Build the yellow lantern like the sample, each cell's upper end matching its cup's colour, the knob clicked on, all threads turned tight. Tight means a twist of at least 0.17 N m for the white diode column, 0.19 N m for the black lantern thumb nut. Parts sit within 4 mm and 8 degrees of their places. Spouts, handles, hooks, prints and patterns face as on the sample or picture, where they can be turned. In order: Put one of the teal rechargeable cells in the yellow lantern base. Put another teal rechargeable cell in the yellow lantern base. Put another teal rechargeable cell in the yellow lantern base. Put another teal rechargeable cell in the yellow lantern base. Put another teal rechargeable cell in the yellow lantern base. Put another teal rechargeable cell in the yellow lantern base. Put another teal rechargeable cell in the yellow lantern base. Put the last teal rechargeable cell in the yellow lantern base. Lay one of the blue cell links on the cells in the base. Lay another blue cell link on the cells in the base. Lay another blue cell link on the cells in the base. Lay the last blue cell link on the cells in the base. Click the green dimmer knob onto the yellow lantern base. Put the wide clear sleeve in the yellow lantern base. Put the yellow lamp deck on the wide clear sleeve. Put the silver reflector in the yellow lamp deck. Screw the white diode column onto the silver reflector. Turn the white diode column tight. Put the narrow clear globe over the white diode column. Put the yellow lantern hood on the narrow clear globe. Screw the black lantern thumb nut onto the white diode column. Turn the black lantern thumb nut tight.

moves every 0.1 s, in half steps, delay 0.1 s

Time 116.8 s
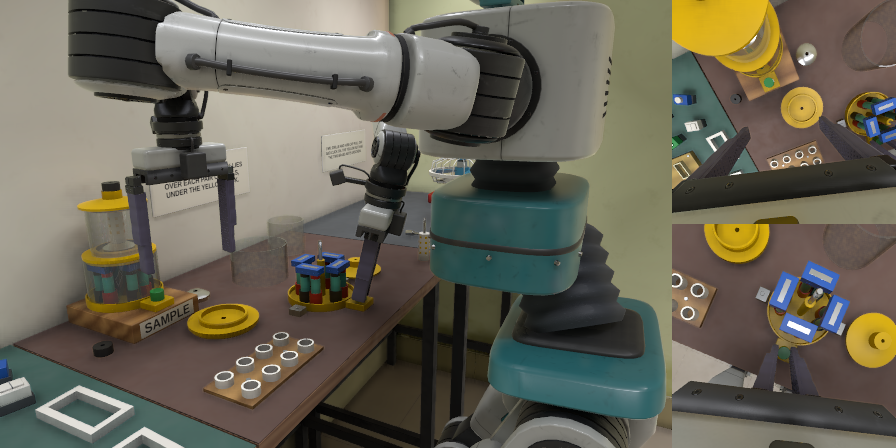C514 R514587459478597505526500597021e532486522 L448560434499600500571500571128e462488361

R500500500500500500514
hold
hold
hold
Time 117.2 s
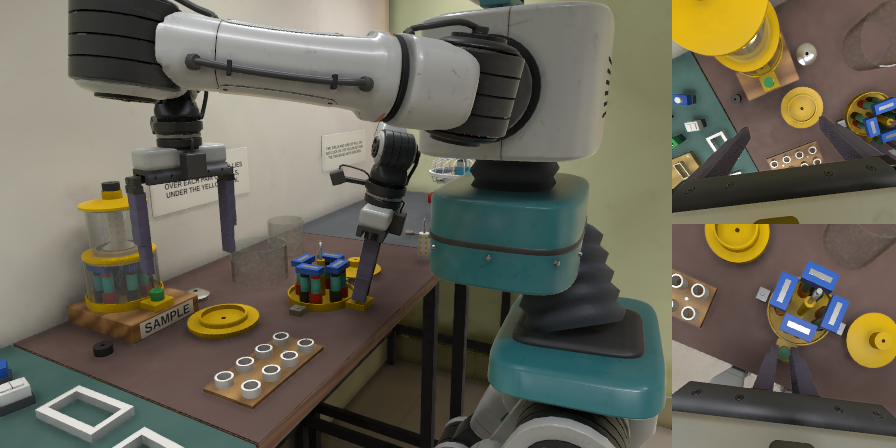C514 R514587459478597505526501597021e532486522 L448560434500600500571500571128e462488361

hold
hold
R500498500 L501500502
R500474500 L506500522
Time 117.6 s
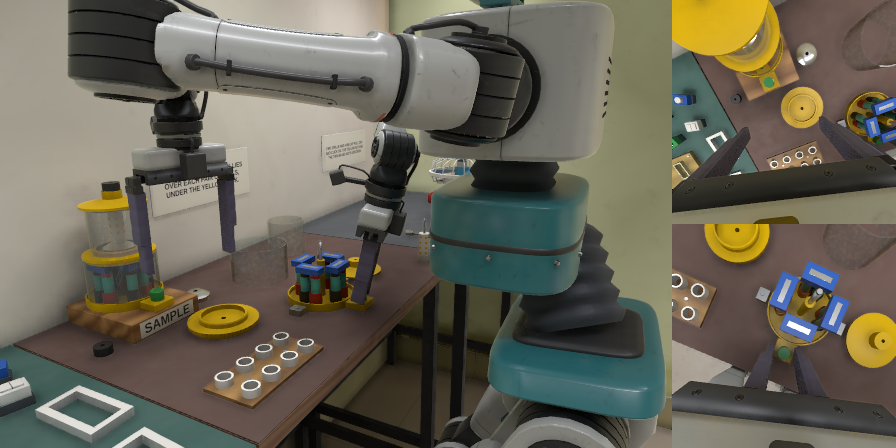C514 R514587459478597505526501597035e532486522 L448560434500600500571500571128e462488361

R499442503 L512500549
R502420511501504497500 L519500572
R505412520500506496500 L521500589
R511420542499508494500 L523500595
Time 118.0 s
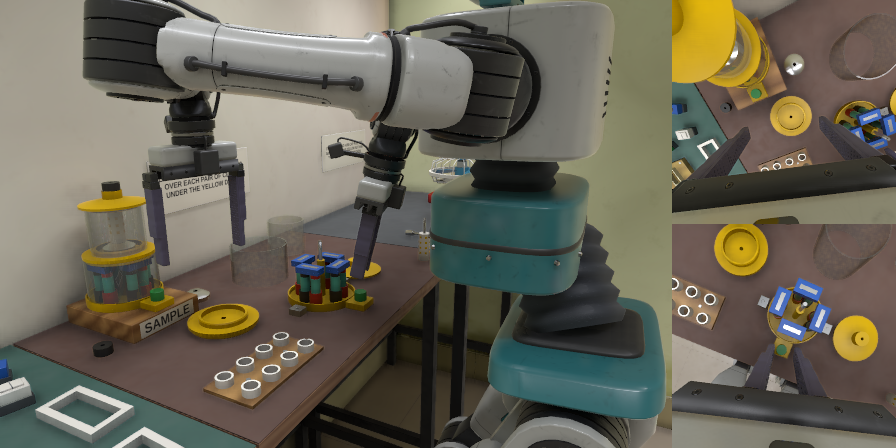C514 R515573460479598506528500596035e535479524 L451560447500600500571500571128e460488370

R518436571498510492512 L523502595
R521454589497510490500 L523504595
R522466598497510490500 L524504597
R520476599497512490500e601504567 L524506597e523500593
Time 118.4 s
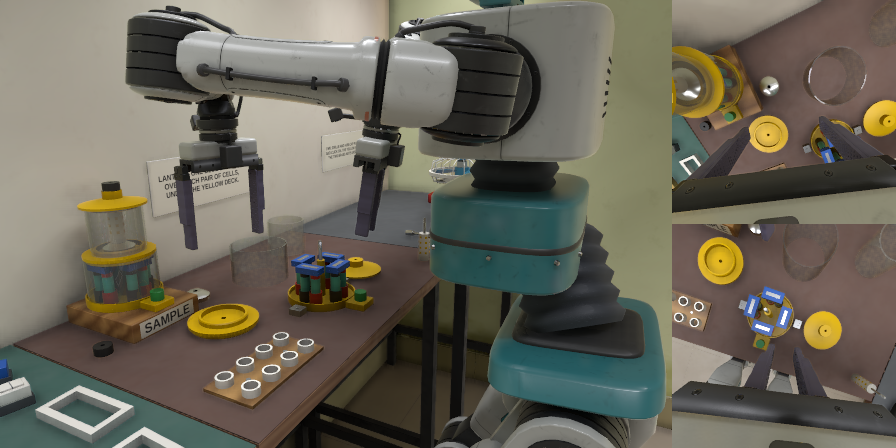C514 R518560477485599505535501594037e551472538 L456560468500600499571501571128e461489391

R521484601497512490500e601508555 L524510594
R522488603497510490500 L522512594
R522492603497510490500 L522518594
R522500603498512492500 L520524579
